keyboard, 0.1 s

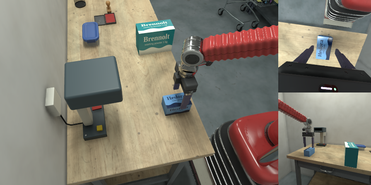R 181 736 496, 0 100 0, 19 0 -98, 95. Camera 837, 0 82 58, 100 0 0

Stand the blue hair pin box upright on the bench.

-
